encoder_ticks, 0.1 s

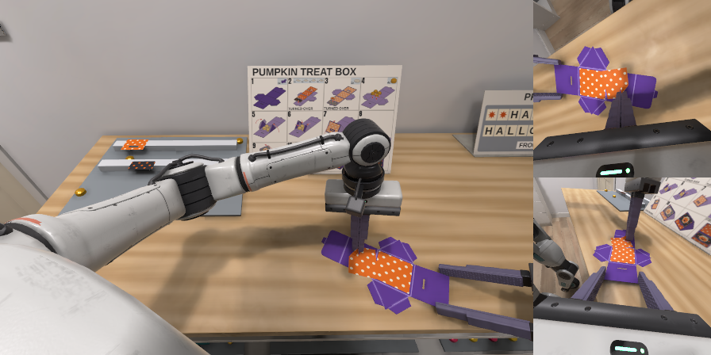R joints 28 30 -15 78 -89 90 -78, 491 -148 18, -1 85 -53, 100 1 0, 75. L joints 59 15 -59 82 64 -95 72, 502 25 18, 0 -21 -98, -28 94 -20, 0. Torso joints 355. Base. Head 31 43. Camera 141 43 499, 63 38 -68, 52 -86 0
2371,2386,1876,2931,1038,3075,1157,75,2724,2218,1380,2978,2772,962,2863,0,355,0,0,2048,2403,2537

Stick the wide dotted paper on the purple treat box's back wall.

2369,2387,1877,2936,1036,3072,1158,70,2694,2244,1427,2967,2823,994,2823,0,355,0,0,2048,2402,2537
